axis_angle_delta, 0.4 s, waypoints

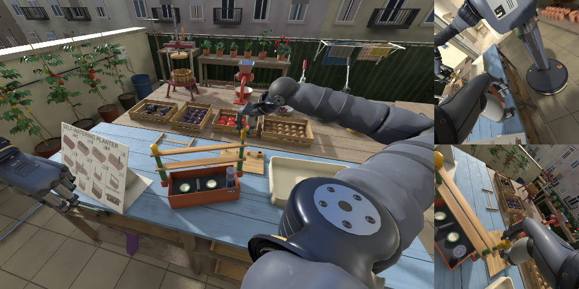R 385 -494 315, 3 -3 -100, 98 -21 4, 17, tips 15 31 124, 24 62 125, 6 64 125, -10 43 56, -22 41 51. L 523 52 315, 0 0 -100, 84 54 0, 31, tips 16 -24 125, 24 -70 126, 6 -70 125, -10 -40 66, -21 -39 59. Base. Head -46 40. Camera 109 -61 681, 53 -55 -65, -72 -69 0

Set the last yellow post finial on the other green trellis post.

right position: 0.0 0.0 -0.4; gripper: 0.2; thumb: 0.2 1.3 -0.4; index: -0.2 -0.7 -0.2; middle: 0.0 -0.6 -0.2; ring: 0.0 0.0 0.0; little: 0.1 -0.1 0.1
left position: 0.0 0.0 0.0; rotation: 0.08 -0.46 -0.88 0.3; gripper: 3.1; index: 0.0 0.0 0.0; middle: 0.0 0.1 -0.1; ring: 0.0 0.0 -0.1; little: 0.0 0.0 -0.1
base: 0.0 0.0 0.0
head: 0.5 0.0
